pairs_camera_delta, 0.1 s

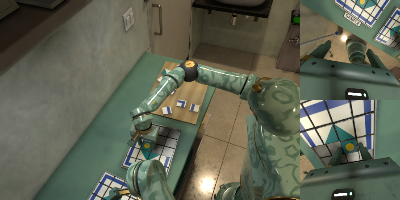R -14 195 1057, 9 65 75, -94 -19 27, 52. L 8 308 681, 7 65 75, 16 -75 64, 110. Base. Camera 1801, -8 -66 -75

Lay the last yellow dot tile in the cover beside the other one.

R: position x=+1 y=-5 z=-4 rotation rx=+0.0 ry=-0.1 rz=+0.0 | L: position x=+0 y=+0 z=+0 | base forward=+0 left=+0 turn_left=+0.0
